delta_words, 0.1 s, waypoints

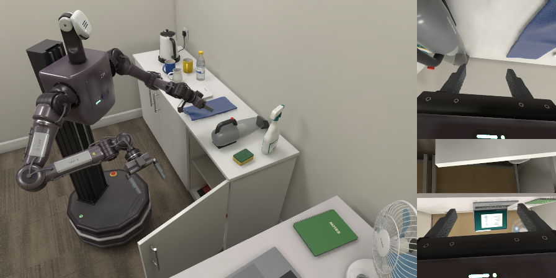R -214 926 819, 56 57 -60, 73 0 68, 110. L 16 902 1367, 67 65 35, -48 2 88, 73. Camera 1802, 2 64 77, 100 -2 0

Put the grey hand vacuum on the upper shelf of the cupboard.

R away 1 tipleft 1 L right 55 up 14 near 62 tipaway 4 ccw 1 tipright 6 open 3
